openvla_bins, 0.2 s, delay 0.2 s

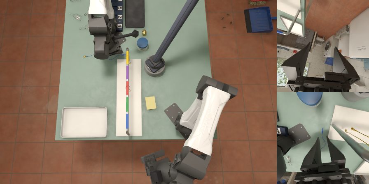R -84 -202 1030, 12 25 96, 37 89 -28, 23. L 56 278 778, -62 28 73, 23 96 -17, 75. Camera 1014, 0 -24 -97

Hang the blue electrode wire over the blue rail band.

129 132 135 126 130 131 78 128 128 128 128 128 128 255
